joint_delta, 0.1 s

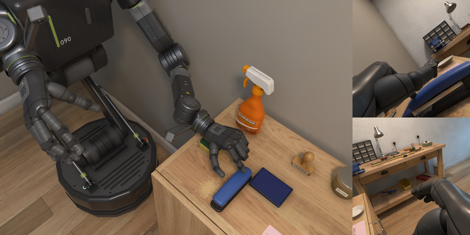R joints 97 61 -65 134 -137 91 -53, 498 -217 328, 66 42 -62, 64 -75 18, 96, tips 15 -12 123, 21 106 124, 4 106 125, -13 107 122, -28 104 102. L joints 39 12 -42 84 -39 -42 67, 681 76 42, 75 -1 -66, -66 0 -75, 0, tips 82 -66 88, 16 -60 127, 6 -43 75, -10 -40 66, -22 -38 60. Torso joints 231. Camera 850 -335 755, -45 45 -77, 71 70 0

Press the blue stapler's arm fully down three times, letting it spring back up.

R500499500498500499499500 L497498499485498505505500t500500500i502509498m500500501r500500500l500500500
